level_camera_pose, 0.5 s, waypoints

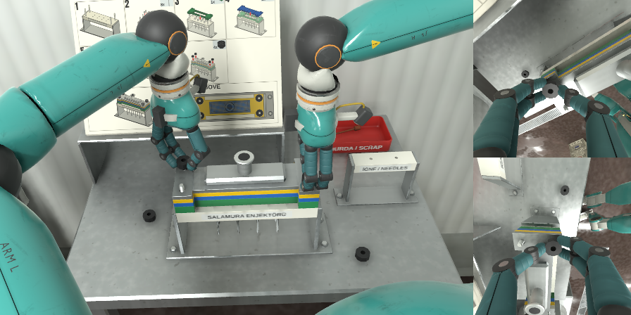R 96 502 513, -1 100 -1, 11 -1 -99, 16, tips 0 -17 145, 12 16 146, -12 16 146. L -118 503 563, 0 100 0, 82 0 -57, 15, tips 0 16 145, 12 -17 146, -12 -16 146. Base. Camera 692, -3 66 75, 100 5 0
R524626378499600499511499401016t500500500i500500500m500500500 L470626391500600500582500443015t500500500i500500500m500500500 B500500500

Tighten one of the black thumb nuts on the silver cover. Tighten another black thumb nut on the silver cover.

R524625378499600499412499452002t500521490i500486494m500484493 L470626391500600500479500402001t500479490i500516493m500514494
